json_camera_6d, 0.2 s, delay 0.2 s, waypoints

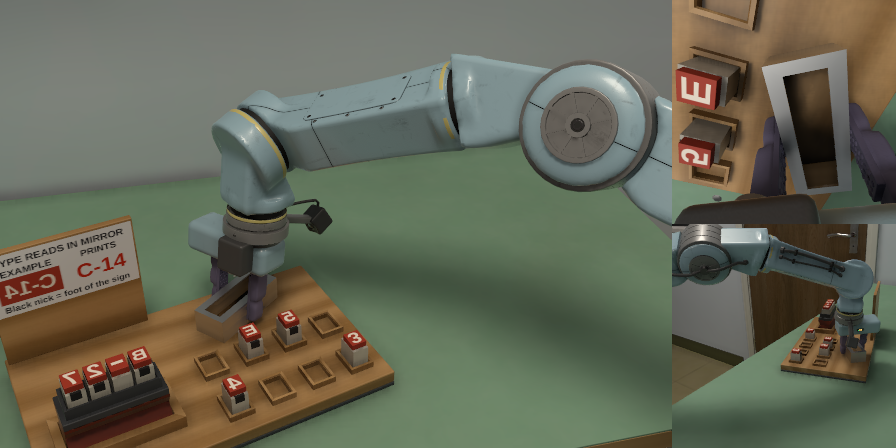R -94 91 882, -10 91 41, -84 -30 46, 39. Base. Camera 1397, 0 -84 -55
{"arm": {"position": [-0.094, 0.091, 0.882], "rotation": [-0.537, 0.301, -0.788, -0.838, -0.300, 0.456], "gripper": 0.039}, "base": [0.000, 0.000, 0.000]}

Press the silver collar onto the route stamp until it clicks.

{"arm": {"position": [-0.095, 0.090, 0.879], "rotation": [-0.536, 0.297, -0.790, -0.838, -0.306, 0.453], "gripper": 0.028}, "base": [0.000, 0.000, 0.000]}
